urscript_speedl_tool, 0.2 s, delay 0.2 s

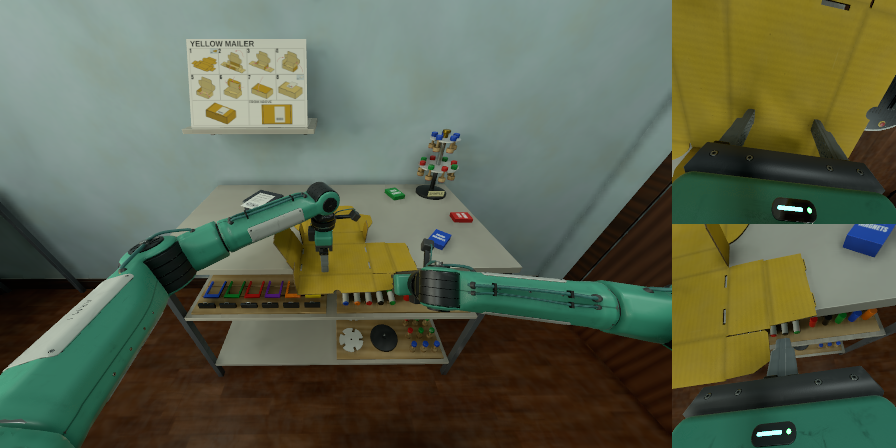R 193 502 430, -3 72 69, 100 0 4, 0. L -35 488 514, 0 100 0, 4 0 -100, 84. Base. Head 0 35. Camera 1303, 0 57 82, 100 0 0

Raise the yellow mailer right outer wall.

speedl(in_tool([0.109, -0.009, 0.000, 0.00, 0.00, 0.00]), a=5) # right
rq_move(254) # right
speedl(in_tool([0.000, 0.000, 0.000, 0.00, 0.00, 0.00]), a=5) # left
rq_move(60) # left
set_base([0.000, 0.000, 0.00])
set_head([0.00, 0.00])
